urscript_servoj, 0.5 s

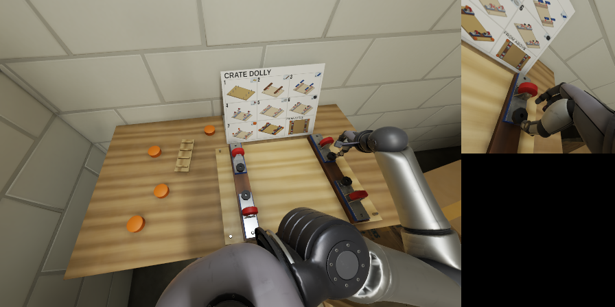R joints 119 136 77 121 -121 -74 27, 260 -526 112, 0 0 -100, 75 -66 0, 25, tips 13 13 105, 12 66 105, 5 37 62, -8 34 55. Torso joints 733. Base. Head -23 57. Camera 113 -30 593, 50 -21 -84, -39 -92 0
servoj([2.0775, 2.3748, 1.3372, 2.1178, -2.1061, -1.2861, 0.4676])
rq_move(175)
set_thumb([0.013, 0.013, 0.105])
set_index([0.012, 0.066, 0.105])
set_middle([0.005, 0.037, 0.062])
set_ring([-0.008, 0.034, 0.055])
set_torso([0.733])
set_base([0.000, 0.000, 0.0000])
set_head([-0.3983, 0.9994])

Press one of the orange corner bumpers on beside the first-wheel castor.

servoj([2.0727, 2.3592, 1.3801, 2.1188, -2.0789, -1.3214, 0.4655])
rq_move(164)
set_thumb([0.013, 0.009, 0.105])
set_index([0.013, 0.071, 0.106])
set_middle([0.005, 0.037, 0.067])
set_base([0.000, 0.000, -0.0004])
